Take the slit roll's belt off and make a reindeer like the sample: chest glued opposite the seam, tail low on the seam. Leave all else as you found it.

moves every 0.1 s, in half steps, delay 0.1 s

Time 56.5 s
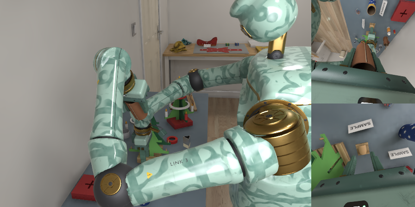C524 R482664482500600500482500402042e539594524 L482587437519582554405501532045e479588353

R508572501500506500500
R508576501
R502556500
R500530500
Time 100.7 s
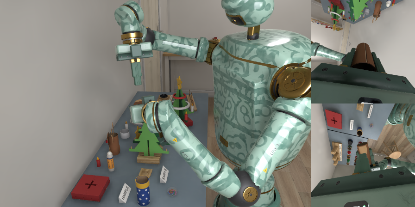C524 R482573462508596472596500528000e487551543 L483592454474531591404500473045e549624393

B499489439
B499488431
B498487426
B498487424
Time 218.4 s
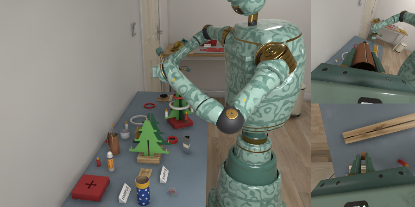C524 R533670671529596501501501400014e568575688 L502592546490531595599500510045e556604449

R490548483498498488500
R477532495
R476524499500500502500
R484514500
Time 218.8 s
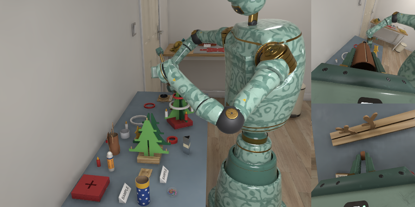C524 R530679668538592500501500400014e559580683 L502592546490531595599500510045e557604449

hold
R498500500
hold
R500500500500500500510
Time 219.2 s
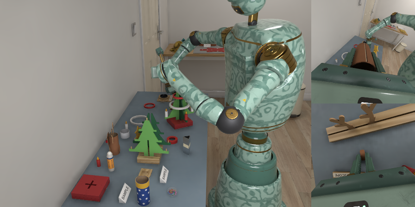C524 R528681668537593501501500400014e558580683 L503592546490531595599500510045e557604449

hold
R500498500
R500486500501500504500
R500476500499500510500
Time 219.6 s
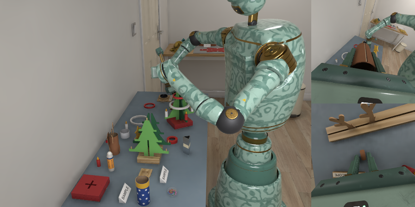C524 R528680668537593501501500400024e559580684 L502592546490531595599500510045e557604449

R502480502499500522500
R500488502498500533500
R498492500499500538500
R496492499499500538500
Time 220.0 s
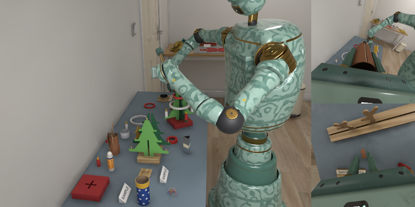C524 R528677668524597500501500400024e567577688 L502592546490531595599500510045e556604449

R498492498500500530500
R498494500499500520500
R500496500499500510500
hold
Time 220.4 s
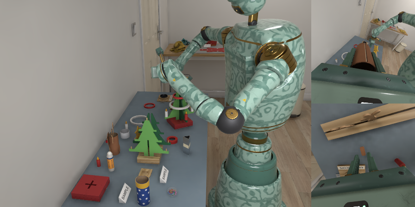C524 R527676668501600500501500400024e578575692 L502592546490531595599500510045e557604449

hold
hold
hold
R508520499
R514540496500498500500
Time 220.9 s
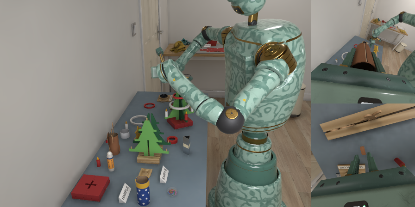C524 R528677668500600500501500400024e578575691 L502592546490531595599500510045e556604449

R512538496
R504520499
R500506500
hold
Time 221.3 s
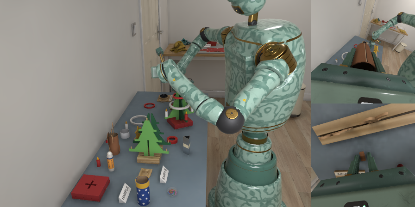C524 R529682668500600500502500400024e576576691 L503592545490531595599500510045e556604449

hold
hold
R500502500500500500496
hold
R500502502500500500496
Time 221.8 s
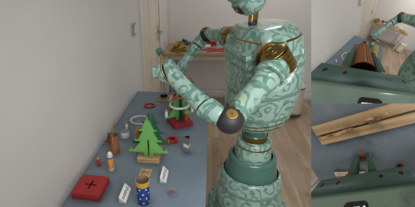C524 R529682667500600500502500400020e576576691 L503592545490531595599500510045e557604449

hold
R500502502502500500496
hold
R500502502500500500497
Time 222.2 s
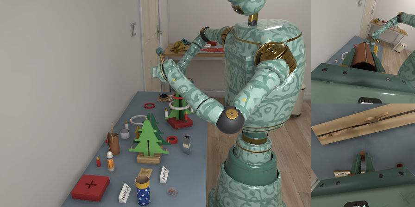C524 R529682667500600500502500400014e576576691 L503592545490531595599500510045e557604449

hold
R500502502502500500497
R500502502502500500497
R500502502500500500497
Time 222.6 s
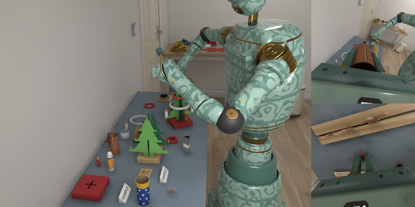C524 R529682667500600500502500400014e576576691 L503592545490531595599500510045e556604449

R502502502500500500497
R502502502502500500497
R502502502502500500497
R500502502500500500497
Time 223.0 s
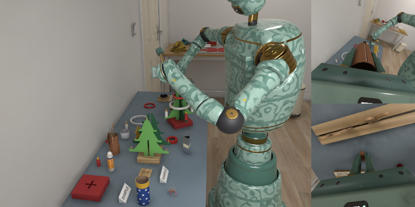C524 R529682667500600500502500400014e576576691 L502592545490531595599500510045e557604449

R500502502500500500497
R500502502500500500497
R502502502502500500497
R502502502502500500497
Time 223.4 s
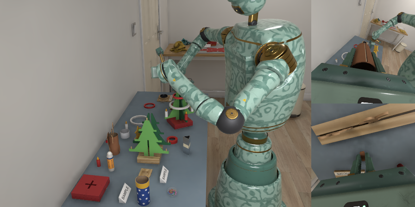C524 R529682667500600499502500400014e576576691 L503592545490531595599500510045e556604449

R502502502500500500506
hold
hold
R500482500
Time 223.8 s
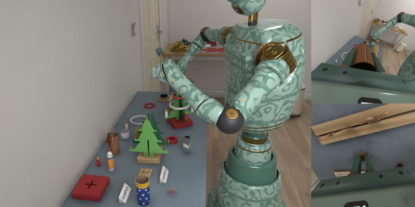C524 R529682667500600499502499400013e576576691 L502592545490531595599500510045e557604449

R497462496
R486436474500492500500
R475420451500482500500
R469410438500478498500
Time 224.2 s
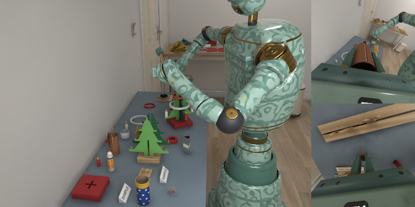C524 R528674666499600500504500400013e579575692 L502592546490531595599500510045e556604449

R467408434500476498500 L500500500
R466410432500476500500
R464410432500476500500
R465410434500478500500e454482486
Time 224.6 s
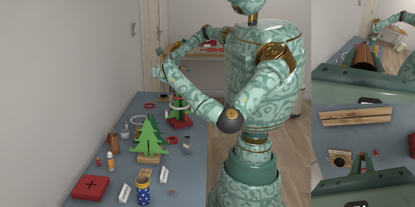C524 R520653651499600500523500403013e574572691 L502592546490531595599500510045e556604449

R467414436500478498500
R475432449500482500500
R483454466500488500500
R492476483
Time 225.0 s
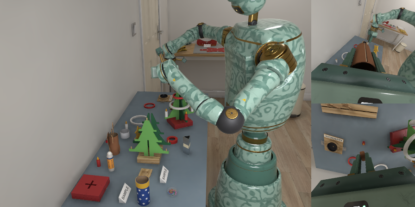C524 R515639640500600500535500406013e567569688 L502592546490531595599500510045e557604449

hold
hold
hold
B501501503
B504504510
